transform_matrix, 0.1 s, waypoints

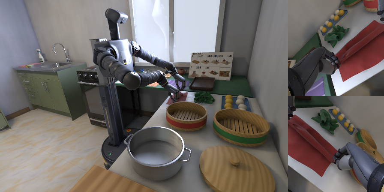R 499 -39 42, 0 0 -100, 100 9 0, 0, tips 13 50 120, 20 56 125, 4 54 124, -12 51 122, -28 52 109. L 510 192 42, 0 0 -100, -98 18 0, 0, tips 17 -44 123, 22 -59 126, 5 -55 125, -13 -50 122, -28 -52 109. Base. Camera 708 -1027 521, -38 84 -39, 92 38 -8
right matrix: -0.093 0.996 -0.003 0.499 0.996 0.093 0.002 -0.039 0.003 -0.003 -1.000 0.042; gripper: 0.000; thumb: 0.013 0.050 0.120; index: 0.020 0.056 0.125; middle: 0.004 0.054 0.124; ring: -0.012 0.051 0.122; little: -0.028 0.052 0.109
left matrix: -0.181 -0.983 0.003 0.510 -0.983 0.181 -0.004 0.192 0.003 -0.003 -1.000 0.042; gripper: 0.000; thumb: 0.017 -0.044 0.123; index: 0.022 -0.059 0.126; middle: 0.005 -0.055 0.125; ring: -0.013 -0.050 0.122; little: -0.028 -0.052 0.109
base: 0.000 0.000 0.000

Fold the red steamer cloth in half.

right matrix: -0.091 0.996 0.004 0.489 0.996 0.091 -0.011 -0.037 -0.012 0.003 -1.000 0.039; thumb: 0.019 0.068 0.110; index: 0.020 0.040 0.119; middle: 0.004 0.050 0.122
left matrix: -0.180 -0.984 -0.003 0.503 -0.984 0.180 -0.002 0.194 0.003 0.003 -1.000 0.039; thumb: 0.019 -0.069 0.110; index: 0.020 -0.040 0.119; middle: 0.005 -0.046 0.121; little: -0.028 -0.053 0.109
base: 0.000 0.000 -0.001
